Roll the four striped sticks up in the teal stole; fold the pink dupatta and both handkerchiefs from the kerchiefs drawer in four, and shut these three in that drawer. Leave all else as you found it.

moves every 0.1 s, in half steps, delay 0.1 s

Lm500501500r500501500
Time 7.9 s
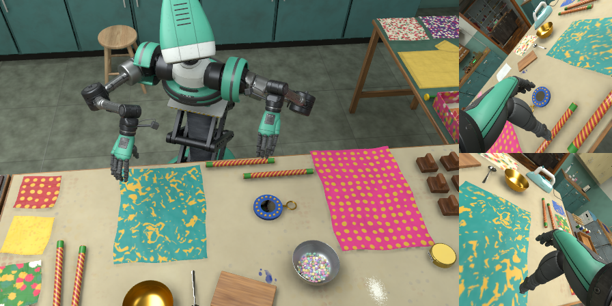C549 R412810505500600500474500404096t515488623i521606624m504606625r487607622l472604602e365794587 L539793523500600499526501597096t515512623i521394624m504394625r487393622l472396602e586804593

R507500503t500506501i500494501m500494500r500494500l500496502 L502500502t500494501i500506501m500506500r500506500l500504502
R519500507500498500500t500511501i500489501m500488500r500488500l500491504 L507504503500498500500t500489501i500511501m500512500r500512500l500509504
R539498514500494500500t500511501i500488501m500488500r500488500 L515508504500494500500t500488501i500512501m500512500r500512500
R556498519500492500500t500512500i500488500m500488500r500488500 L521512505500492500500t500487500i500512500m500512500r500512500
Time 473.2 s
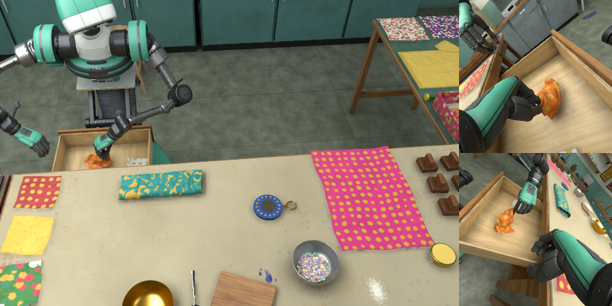C549 R304838550500600499599500485030t515524624i521569625m504569625r487570621l472572609e234795620 L364867572495600500598505520000t514462625i522451625m504452626r487453622l472451609e448831634

L507530531
L503526530501500496500
L498526529501500496500
L498520525
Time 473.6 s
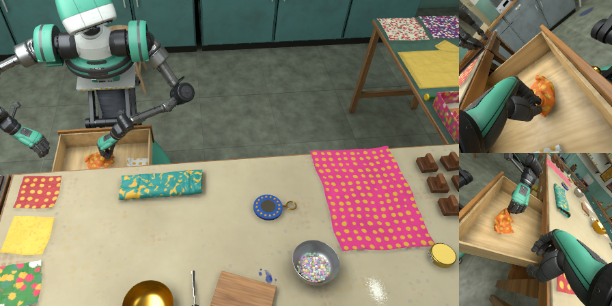C549 R304838550500600499599500485030t515524624i521569625m504569625r487570621l472572609e234795620 L365873579498600500598502520000t514462625i522451625m504452626r487453622l472451609e450831638

L499514516500500498500
L499506508
hold
hold
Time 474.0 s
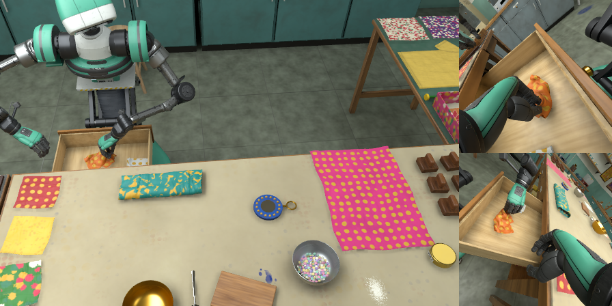C549 R304838550500600499599500485030t515524624i521569625m504569625r487570621l472572609e234795620 L365876582500600500598500520000t514462625i522451625m504452626r487453622l472451609e450832641

hold
R500496500504502499500t500499500i500501500m500502500r500502500l501502500 L500490498
R502492498508504499500 L499480496500502500500
R505490495512508498500i500501500l500501500 L497470492500504500500
R507488495515512496500 L496460490500506500500
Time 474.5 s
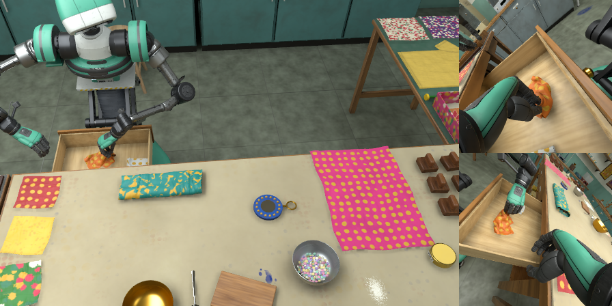C549 R304837550501600503599499483032t515523624i521570625m504571625r487571621l473573609e235795619 L365873581500600500598500519000t514462625i522451625m504452626r487453622l472451609e450832640

R509484494519512495500 L496454488502506500500
R509484494519512495500 L496452488500506500500
R511486494519512495500 L496452488500508500500
R511486494519512495500e511500482 L496452488500510500500
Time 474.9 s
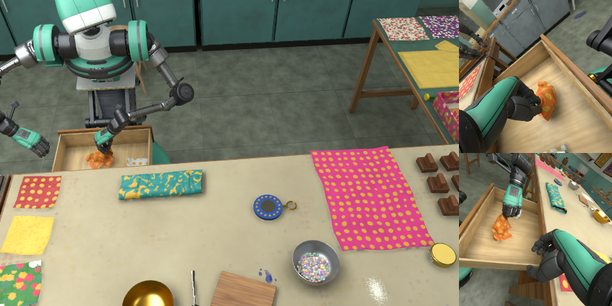C549 R306834549506598517596499474033t515523624i521570625m504571625r487571621l472573609e237797616 L364863579500600500599500514000t514462625i522451625m504452626r487453622l472451609e450830635

R512488496519512495500e511498482 L496450488500510500500
R513490494519512495500 L496450488500508500500
R514490496521512495500 L496450488500510500500
R514492496519512495500 L496452488500512502500
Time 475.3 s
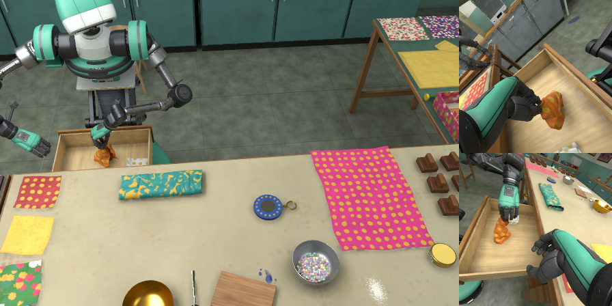C549 R309832548512594531594499465033t515523624i521570625m504571625r487571621l472573609e240797612 L363852576500600500600500507000t514462625i522451625m504452626r487453622l472451609e448827629

R514494496519512493500 L498452488501514504500
R516496497519510493500 L498452488501514506500
R516496497519510493500 L496452488501516508500
R518496497519512493500 L496452488501518508500
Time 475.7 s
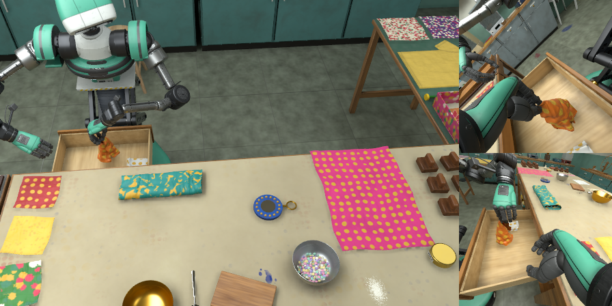C549 R313830548520588543590500457033t515523624i521570625m504571625r487571621l472573609e242799609 L362842574496600501600504497000t514462625i522451625m504452626r487453622l472451609e446824623

R518496497519512493500 L498450488501518508500
R518498497519510491500 L498450490502516510500
R520498497518510489500 L499452494502518510500
R520498499518512489500 L501452496501518508500
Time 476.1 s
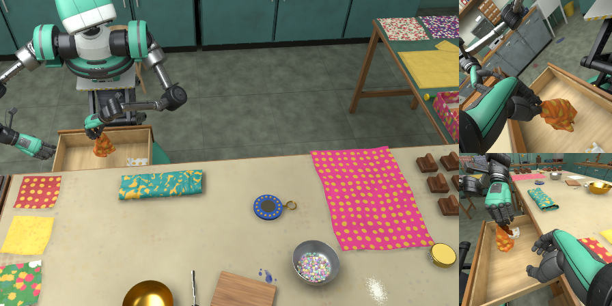C549 R317829548530580553587501450033t515523624i521570625m504571625r487571621l472573609e245800607 L362831572490599503598511484000t514462625i522451625m504452626r487453622l472451609e443821618

R520498499518510489500 L499450496501516508500
R520498499518510487500 L500450498501516508500
R522498499516510487500 L502450498503516508500
R522500500516510487500 L502450500503518508500
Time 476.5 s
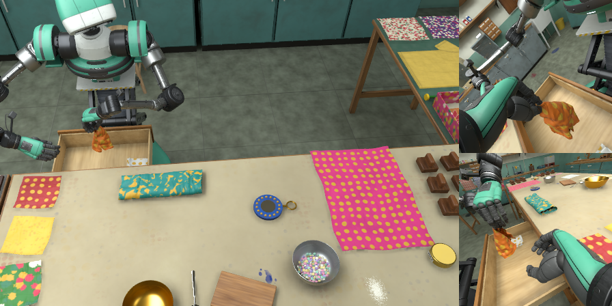C549 R322829547541568560582501443033t515523624i521570625m504571625r487571621l472573609e247803606 L361820571484599505594517471000t514462625i522451625m504452626r487453622l472451609e440817613

R522500500518512487500 L502450500503516508500
R524500500518512487500 L500450500503516508500
R525502502516510487500 L500454500503516506500
R522500500514508488500 L500458500503516506500e489474480
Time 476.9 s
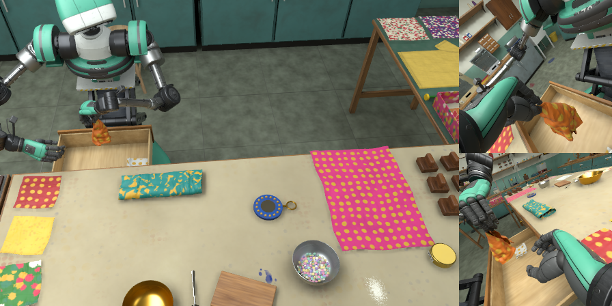C549 R328828547552556564577500437033t515523624i521570625m504571625r487571621l472573609e248806606 L361810571479597510589523460000t514462625i522451625m504452626r487453622l472451609e436813608

R516500501511506490500 L502466498503512506500e496474485
R512500500507504493500 L500476500503508504500e500478490
L500488502
R502500502 L500496500
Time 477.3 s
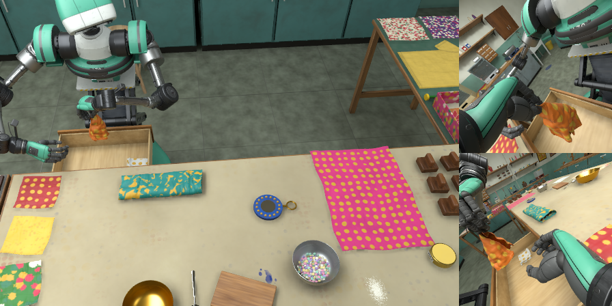C549 R331828548558547566575500434033t515523624i521570625m504571625r487571621l472573609e249809607 L361803571477596513585526454000t514462625i522451625m504452626r487453622l472451609e435808605

R500500502500502500500
hold
R500498500
hold
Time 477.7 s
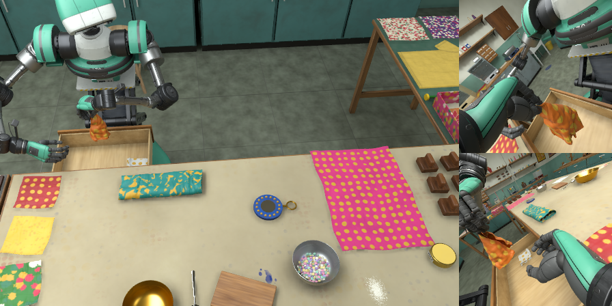C549 R331828548559547566574500433033t515523624i521570625m504571625r487571621l472573609e249809607 L361803571477596513585526454000t514462625i522451625m504452626r487453622l472451609e435807604

hold
hold
hold
hold
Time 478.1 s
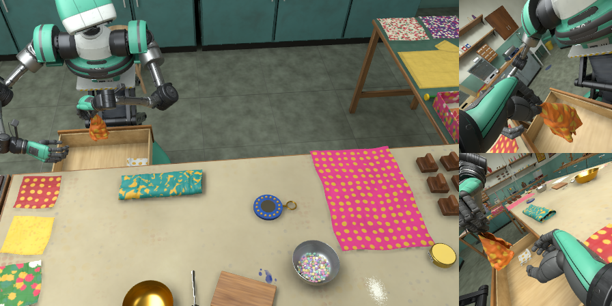C549 R331828548559547566574500433033t515523624i521570625m504571625r487571621l472573609e249809607 L361803571477596513585526454000t514462625i522451625m504452626r487453622l472451609e435807604

hold
hold
hold
hold
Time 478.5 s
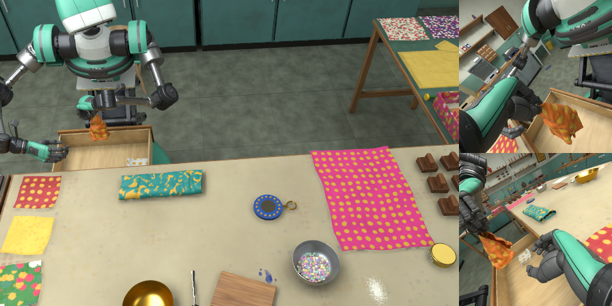C549 R331828548559547566574500433033t515523624i521570625m504571625r487571621l472573609e249809607 L361803571477596513585526454000t514462625i522451625m504452626r487453622l472451609e435807604

hold
hold
hold
hold
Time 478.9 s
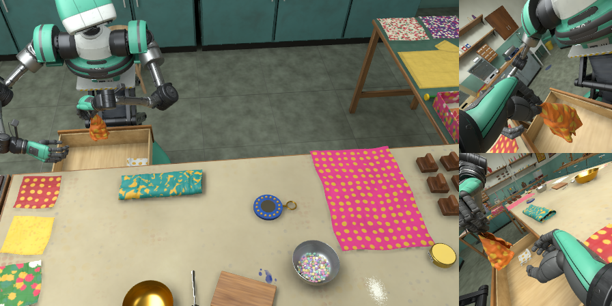C549 R331828548559547566574500433033t515523624i521570625m504571625r487571621l472573609e249809607 L361803571477596513585526454000t514462625i522451625m504452626r487453622l472451609e435807604

hold
hold
hold
hold
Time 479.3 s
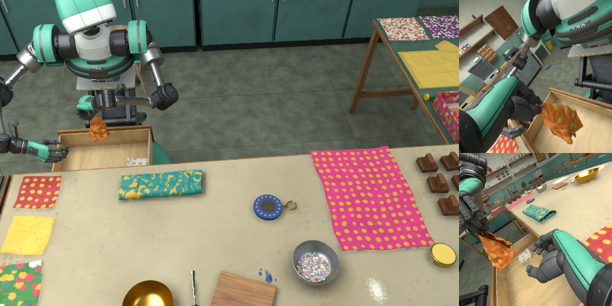C549 R331828548559547566574500433033t515523624i521570625m504571625r487571621l472573609e249809607 L361803571477596513585526454000t514462625i522451625m504452626r487453622l472451609e435807604

hold
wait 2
R507498503500502500500t500501500i500499500r500497500l500498500
R513498508502506498500t501505500i500497500m500498500
R520496513502512498500t500501500i500499500m501500500r500498500
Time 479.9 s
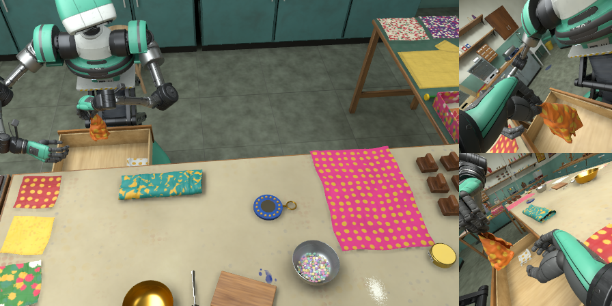C549 R332828548559547565574500433032t515523624i521570625m504571625r487571621l472573609e249809607 L361803571477596513585526454000t514462625i522451625m504452626r487453622l472451609e435807604

R529496514502518498500t500504500i500498500m500498500e479494520
R533496517504518497500t500499500i500499500m500498500
R535496519504518497500t500502500i500498500m500499500
R535498519502516498500t500498500i500501500m500499500
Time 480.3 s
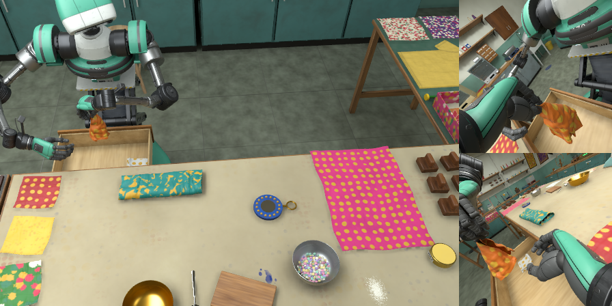C549 R338827550567545559566500425027t515527624i521568625m504569625r487569621l472571609e246808611 L361803571477596513585526454000t514462625i522451625m504452626r487453622l472451609e435807604

R535498519502516498500i500501500
R538500520502514498500
R537500518502514498500
R535498519502512500500
